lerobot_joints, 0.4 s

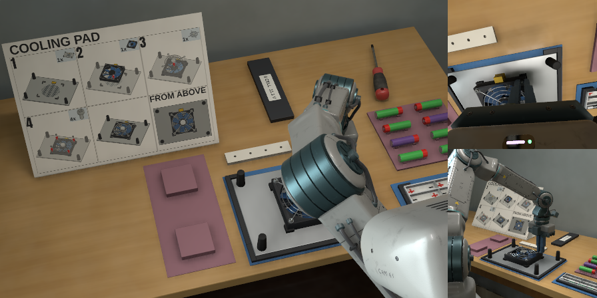R joints -62 52 -58 98 50 60 154, 549 211 47, 0 0 -100, 21 -98 0, 8. Torso joints 453. Base. Camera -353 355 1181, 64 5 -77, 7 -100 -1
{"j1.pos": -62.1, "j2.pos": 51.6, "j3.pos": -58.5, "j4.pos": 98.1, "j5.pos": 50.1, "j6.pos": 60.1, "j7.pos": 153.9, "grip.pos": 7, "t1.pos": 453.2, "forward.pos": 0.0, "left.pos": 0.0, "turn_left.pos": 0.0}

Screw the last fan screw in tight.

{"j1.pos": -62.8, "j2.pos": 52.4, "j3.pos": -59.6, "j4.pos": 98.1, "j5.pos": 50.9, "j6.pos": 60.6, "j7.pos": 160.0, "grip.pos": 0, "t1.pos": 453.1, "forward.pos": 0.0, "left.pos": 0.1, "turn_left.pos": 0.0}
